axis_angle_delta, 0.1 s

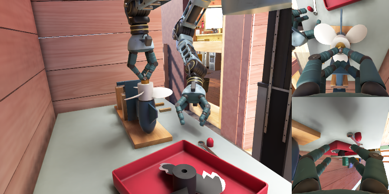R 291 -28 77, 43 63 -64, -82 57 0, 50, tips 19 -33 131, 19 33 131, -19 33 131, -19 -33 131. L 426 -123 233, 0 0 -100, 100 3 0, 7, tips 18 12 130, 19 -11 130, -19 -5 128, -19 6 128. Base. Camera 605 536 355, -26 -92 -29, -96 29 -7

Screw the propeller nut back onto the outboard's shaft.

right rotation: -0.97 -0.12 -0.19 0.1; gripper: 5.0; thumb: 0.0 0.0 0.0; index: 0.0 0.0 0.0; middle: 0.0 0.0 0.0; ring: 0.0 0.0 0.0
left position: -1.2 0.3 -0.1; rotation: 0.00 0.00 -1.00 34.7; gripper: 0.0; thumb: 0.0 -0.9 -0.4; index: 0.0 1.5 -0.7; middle: 0.0 0.8 -0.4; ring: 0.0 -0.9 -0.4
base: 0.0 0.0 0.0
